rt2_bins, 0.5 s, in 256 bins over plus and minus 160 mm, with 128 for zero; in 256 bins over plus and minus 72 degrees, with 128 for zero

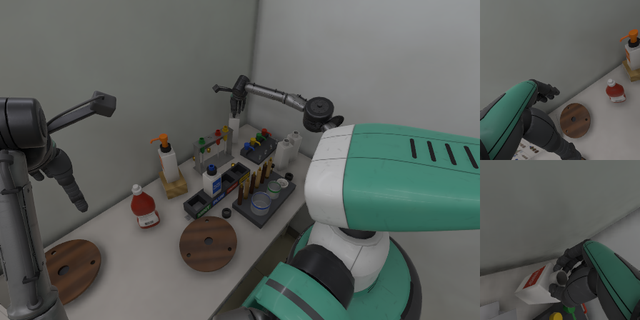R 732 -373 206, 0 0 -100, 71 -70 0, 21, tips 15 29 124, 22 63 125, 4 66 126, -13 59 122, -28 62 109. L 482 351 471, 0 -1 -100, -100 0 0, 96, tips 15 12 123, 21 -106 124, 4 -106 125, -13 -107 122, -28 -104 102. Base. Camera 97 348 800, 45 -57 -69, -74 -67 7

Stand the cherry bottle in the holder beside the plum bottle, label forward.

0 124 134 219 129 128 135 242 128 135 125 128 124 127 128 125 127 128 127 128 128 126 128 128 128 128 128 128 128 0 128 128 128 128 128 128 128 128 128 128 128 128 128 128 128 128 128 128
